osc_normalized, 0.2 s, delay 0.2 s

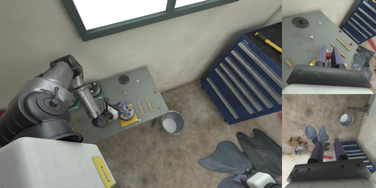R 400 -230 429, 0 0 -100, 16 99 1, 35. L 242 354 137, 88 27 -40, 36 -92 18, 17. Base. Head 54 65. Camera 195 49 898, 24 34 -91, 81 -58 0

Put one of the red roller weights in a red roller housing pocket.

[0.000, 0.000, 0.000, 0.000, 0.000, 0.000, 0.25, 0.000, -0.012, -0.085, 0.008, -0.005, -0.008, 0.68, 0.000, 0.000, 0.000, 0.000, 0.000]
